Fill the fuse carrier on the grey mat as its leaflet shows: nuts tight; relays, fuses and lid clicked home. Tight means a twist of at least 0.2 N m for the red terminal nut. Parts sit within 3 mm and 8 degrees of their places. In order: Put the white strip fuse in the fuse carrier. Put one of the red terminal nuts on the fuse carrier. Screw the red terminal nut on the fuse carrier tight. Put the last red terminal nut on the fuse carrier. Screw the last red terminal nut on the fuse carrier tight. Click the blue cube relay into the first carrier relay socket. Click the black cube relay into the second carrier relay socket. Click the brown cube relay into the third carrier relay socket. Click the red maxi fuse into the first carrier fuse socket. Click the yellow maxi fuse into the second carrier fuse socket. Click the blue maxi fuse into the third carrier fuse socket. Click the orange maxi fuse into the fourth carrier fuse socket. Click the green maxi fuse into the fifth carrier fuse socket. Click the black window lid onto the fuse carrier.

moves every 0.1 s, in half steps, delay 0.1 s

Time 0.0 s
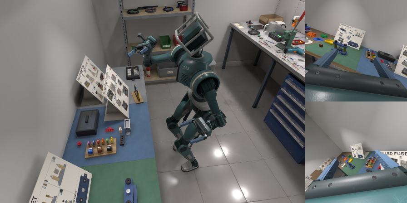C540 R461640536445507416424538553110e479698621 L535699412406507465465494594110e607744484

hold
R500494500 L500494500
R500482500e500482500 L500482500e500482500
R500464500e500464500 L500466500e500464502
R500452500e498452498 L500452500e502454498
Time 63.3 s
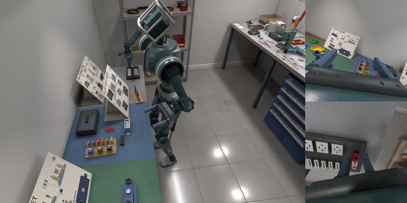C540 R428742682502600501443500582034e480634687 L486680424409507458458494591110e552725501

R500500502500390500500
R502500500500390500500
R500500500500388500500
R500500500500388498500e506506502
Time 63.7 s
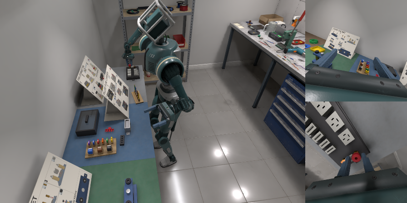C540 R428742682501600500401501516034e481634687 L486680424409507458458494591110e552726501

R500500500500388498500
R500500500498390498500
R500500500498390500500
R500500500498388500500
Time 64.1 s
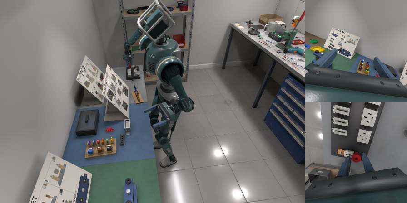C540 R428742683502600501421502439034e481635687 L486680424409507458458494591110e552726501

R500500500500396500500e506506502
R500500500500434500500
R500500500500474500500
R500500500
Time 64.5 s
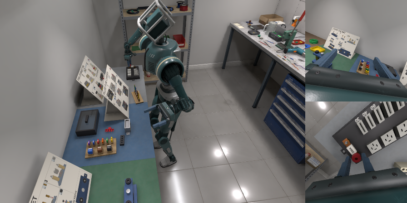C540 R428742683501600500477501403034e482636687 L486680424409507458458494591110e552726501

R500500500500500500485
hold
hold
hold
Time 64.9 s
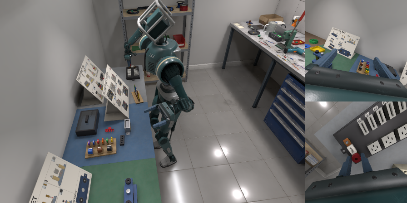C540 R428742682501600500479500402025e482636687 L486680424409507458458494591110e552726501

hold
R500500500500502500494
hold
hold
R500500500500544500500
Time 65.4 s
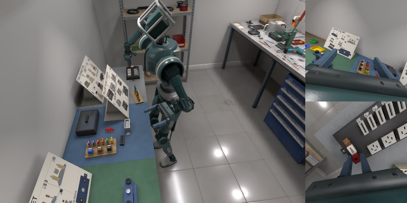C540 R428742682501600500478500402024e482636687 L486680424409507458458494591110e552726501

R500500500500588500500
R500500502502610500500
R500500502502612500500e500500500
R500500502502612500500
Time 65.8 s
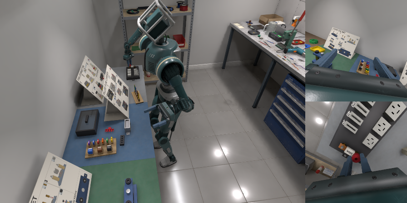C540 R428742682502600500433501425024e481635687 L486680424409507458458494591110e552726501

R500500502502610500500
R502500502502610500500
R502500502502612500500
R502500502502612500500e500500500
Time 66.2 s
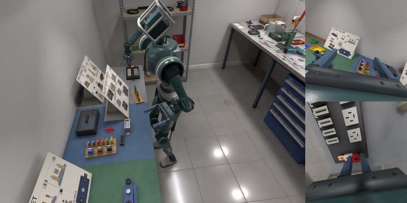C540 R428742682501600500400501496024e481635687 L486680424409507458458494591110e552726501

R502500502502612500500
R502500502502612500500
R502500502502610500500
R504500502502610500500
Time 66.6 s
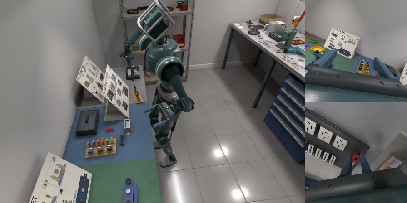C540 R427742682501600500429501570024e480634687 L486680424409507458458494591110e552726501

R504500502502612500500e500498500
R504500502502612500500
R504500500502610500500
R504500500502610500500
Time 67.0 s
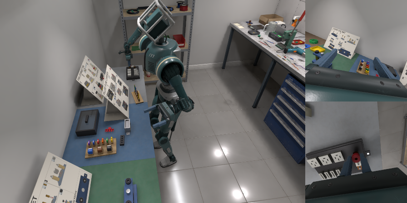C540 R427742682501600500501500600024e480634687 L486680424409507458458494591110e552725501

R504500500500612500500
R504500500500612498500e500500500
R504500500500612498500
R502500500500612500500
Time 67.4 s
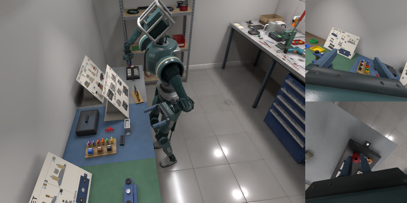C540 R427742683501600500573499568024e479633686 L486680424409507458458494591110e552725501

R502500498502610500500
R502500498502610500500
R502500498500612500500e500500500
R502500498500612500500
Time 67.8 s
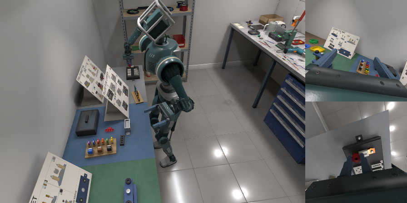C540 R428742683501600501600499495024e478632686 L486680424409507458458494591110e552725501

R502500498500612500500
R500500500500492500500
hold
hold
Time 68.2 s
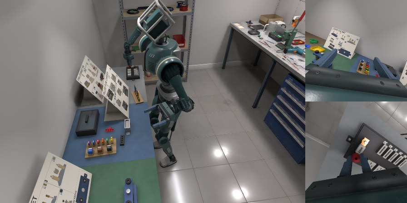C540 R428742683502600501585499447025e477631686 L486680424409507458458494591110e552725501

hold
hold
R500500500500504500490
R500500500500512500500
R500500500500518500500
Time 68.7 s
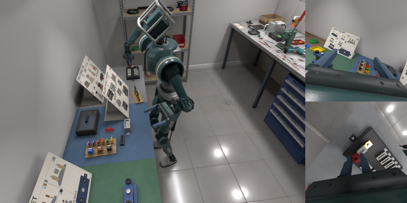C540 R428742683501600501591499458024e477631686 L486680424409507458458494591110e552725501

R500500500500520500500
R500500500500516500500
R500500500500512500500
hold
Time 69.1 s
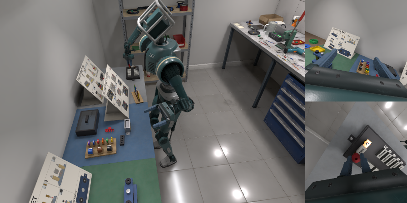C540 R428742683502600501586499449024e477631686 L486680424409507458458494591110e552725501

hold
hold
R500500500500504500512
hold
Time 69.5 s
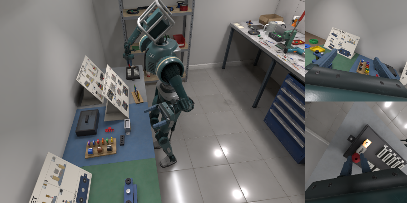C540 R428742683502600501585499447024e477631686 L486680424409507458458494591110e552725501

hold
hold
hold
hold
R500478500e516490498
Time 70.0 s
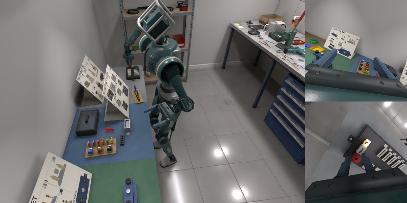C540 R428742683502600501584499446036e477631686 L486680424409507458458494591110e552725501

R494454500502496502510e528482497
R470438501508482510500
R444438501514468516500
R420460502522456521500
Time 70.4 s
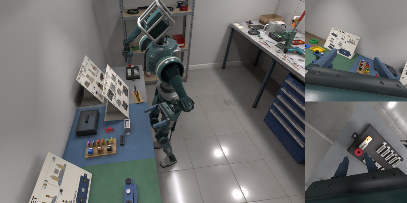C540 R424732683497600504588505453046e481628685 L486680424409507458458494591110e552725501

R408486502526448521500
R400504500528442517500
R394506498526440513500
R392508498524440509500
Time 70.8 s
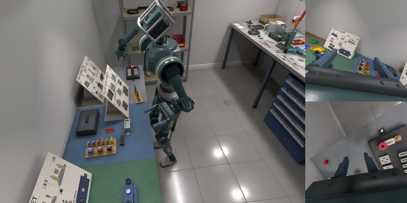C540 R404730683479596517597522493046e476631685 L486680424409507458458494591110e552725501

R390508497522438505500
R392508496522438501500
R390508495522438499500
R390508495522438497500
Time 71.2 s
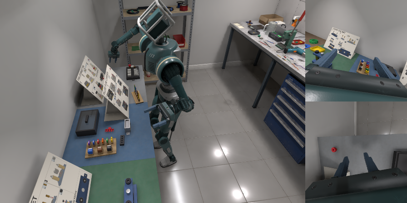C540 R381731682469593520589522540046e465644686 L486680424409507458458494591110e552725501

R390510495522438497500
R390510495522436497500
R392514494522438497500
R406532494520446496500e427568448
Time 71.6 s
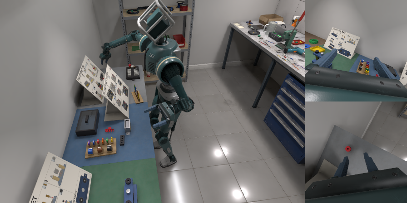C540 R357733681463591518562510578046e452662682 L486680424409507458458494591110e552725501

R424552496516458498500e437554447
R452554499512474500500
R480548500506488500500
R494526500
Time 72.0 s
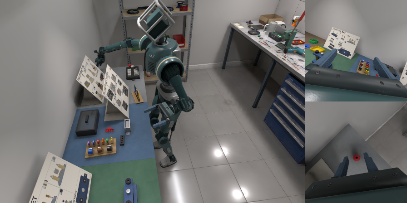C540 R344743681460590517539500592046e439674671 L486680424409507458458494591110e552725501

R500510500
hold
hold
R500516498
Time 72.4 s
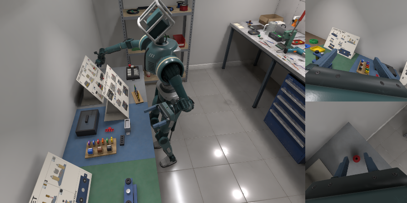C540 R344746681460590517539500592046e438676670 L486680424409507458458494591110e552725501

R502534496
R502542494
R502534498
R500520500
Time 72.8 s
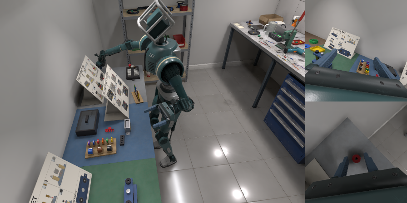C540 R344752680460590517539500592046e437678668 L486680424409507458458494591110e552725501

hold
hold
R500498500500500500473
hold
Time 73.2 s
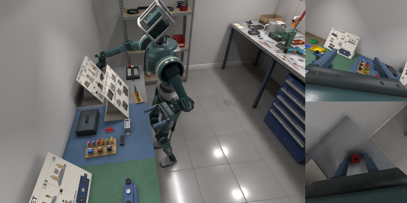C540 R344754680460590517539500592044e437680667 L486680424409507458458494591110e552725501

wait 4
R500500500500500500494
hold
hold
hold
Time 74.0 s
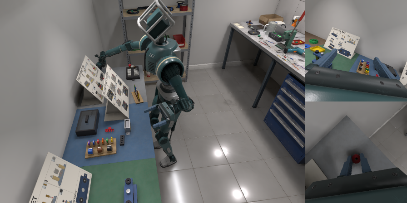C540 R344754680460590517539500592024e437680667 L486680424409507458458494591110e552725501

hold
R504478502
R510454504502498498500
R532432515502494496500
R555424523504488492500
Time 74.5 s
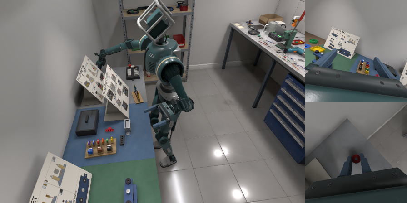C540 R345748680460590517538499593024e438677670 L486680424409507458458494591110e552725501

R583428534506480486500
R601440536506474482500
R615454531508472482500
R624466521508470484500
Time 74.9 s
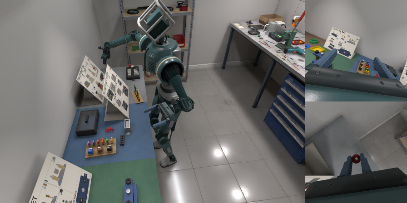C540 R363733687466593516524492597024e451662682 L486680424409507458458494591110e552725501

R628476511510468484500
R630480507510466484500e576400508
R630486501508466486500e574408498
R632488495504464488500e578414490
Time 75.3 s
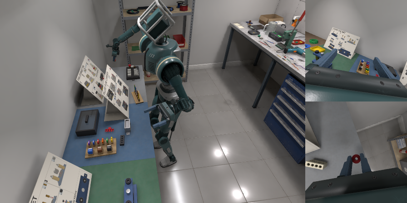C540 R390728689473595516499483599024e468640686 L486680424409507458458494591110e552725501

R630490491498464492500e582422484
R628492489490462498500e592438482
R622496487482462506500e608468484
R614500485476464511500e632506487
